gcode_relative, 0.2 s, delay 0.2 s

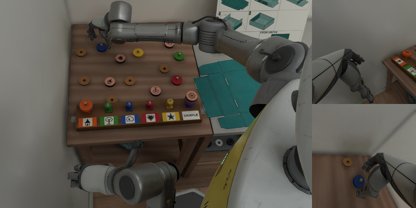R 747 -444 818, 0 0 -100, 98 -18 0, 69, tips 12 9 134, 26 93 135, 7 94 136, -11 43 71. L 410 46 926, 19 -29 -94, -86 -51 -2, 104, tips 9 10 133, 25 -112 135, 6 -113 135, -11 -113 131. Base. Camera 202 209 1718, 19 -48 -86, -88 -47 7

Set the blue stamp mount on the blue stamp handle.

G4 P0
